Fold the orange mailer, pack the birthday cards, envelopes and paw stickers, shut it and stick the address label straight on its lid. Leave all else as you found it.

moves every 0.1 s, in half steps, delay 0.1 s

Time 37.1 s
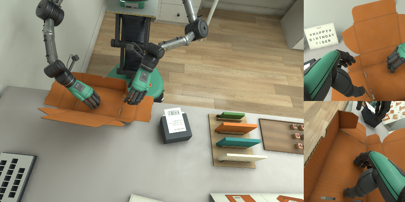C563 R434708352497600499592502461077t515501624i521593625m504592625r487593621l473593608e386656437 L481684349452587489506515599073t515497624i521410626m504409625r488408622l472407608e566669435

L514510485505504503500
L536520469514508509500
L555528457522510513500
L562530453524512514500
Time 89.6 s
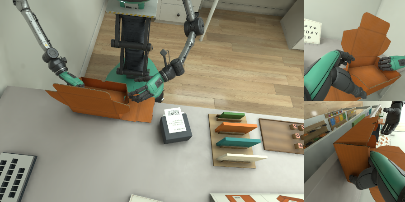C563 R418703347491568427600508495004t515538623i521558624m505556624r488555622l472556609e366620443 L488685357413549506521526594091t515506625i521400625m504400625r488400622l472400605e567680453

R500510500500502498500t500521491i499491497m500491496
R500518500t499517493i499493498m500493497r500497499
R500524500t498510496i499497499m500494498r500498499
R500528502
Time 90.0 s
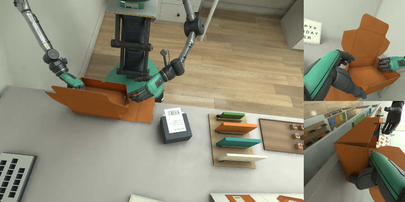C563 R418704347491568428600507495004t515538623i521558624m505556624r488555622l472556609e366622443 L488685357413549506521526594091t515506625i521400625m504400625r488400622l472400605e567680453

R500534502t500512496i500496499r500497499
R498540501t503516495i500494498m500496499r500498499
R498544501
hold
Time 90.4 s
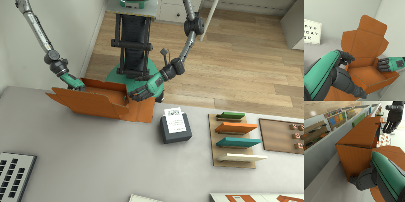C563 R419705347491569428600507494005t513537623i521557624m504556625r487554622l472556609e367623443 L488684357413549506521526594091t515506625i521400625m504400625r488400622l472400605e567679454

hold
R498540501 L497502493
hold
hold
Li500499500
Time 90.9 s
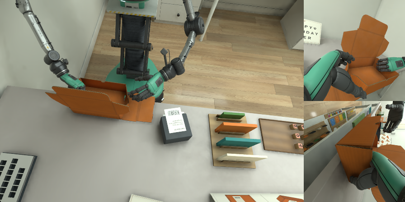C563 R419706347491570429600507494005t512537624i521557624m504556625r487555621l472556609e367623442 L488684358413549506520526594091t515506625i521400625m504400625r488400622l472400605e567680454

Lt500502499i500497499m500498500r500498500l500499500
Lt501504499i500495499m500496500r500496500l500498499
Lt501505499i500495499m500494500r500495500l500497498
Lt500504499r500495500l500495497
hold
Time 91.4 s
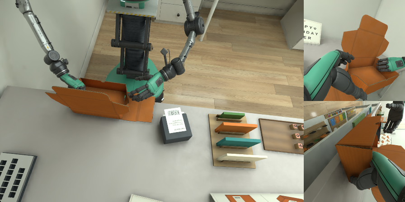C563 R419706347491570429600507494005t512537623i521557624m504556625r487555621l472556609e367623442 L488684358413549506520526594096t515509624i521396625m504397625r488397622l472400604e567680454

hold
hold
R496516507494496501500t503512496i500497499m500497499 Lt500498501i500503501m500503500r500503500l499503502
R493498511t501504499i500499500m500499500r500499500 Lt500492501i500508501m500508500r500509500l500508504
R498492510497500497500t500499500i500500499m500500499r500501500l500501500 Lt500488501i500511501m500512500r500511500l500509504
